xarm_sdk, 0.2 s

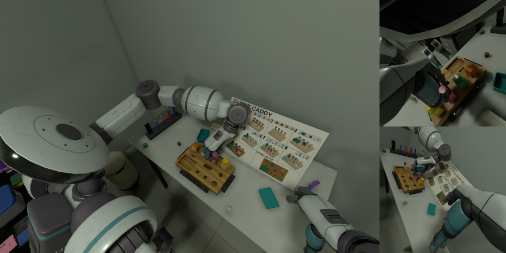R 453 -566 1064, 0 1 -100, 83 56 0, 119, tips 21 -14 152, 30 130 154, 6 130 155. L 590 -185 905, 0 0 -100, 95 -32 0, 22, tips 23 -37 153, 34 -80 155, 9 -80 154. Camera 221 -454 1634, 45 50 -74, 63 -76 -13
right.set_servo_cartesian([453.5, -565.8, 1064.3, 180.0, -0.4, 123.8])
right.set_gripper_position(850)
right.move_thumb(21.3, -13.6, 151.9)
right.move_index(29.9, 129.6, 153.6)
right.move_middle(5.8, 130.3, 154.5)
left.set_servo_cartesian([590.0, -184.7, 905.4, 179.8, 0.0, 71.5])
left.set_gripper_position(157)
left.move_thumb(22.6, -37.4, 153.3)
left.move_index(34.0, -79.6, 154.5)
left.move_middle(9.3, -80.0, 154.2)

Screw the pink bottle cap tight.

right.set_servo_cartesian([453.3, -565.8, 1064.3, 180.0, -0.4, 123.8])
right.move_thumb(21.2, -13.5, 151.9)
right.move_index(30.0, 129.5, 153.6)
left.set_servo_cartesian([589.1, -184.4, 906.3, 179.8, 0.0, 72.0])
left.set_gripper_position(190)
left.move_thumb(22.6, -34.4, 153.2)
left.move_index(33.9, -82.8, 154.6)
left.move_middle(9.3, -83.1, 154.3)
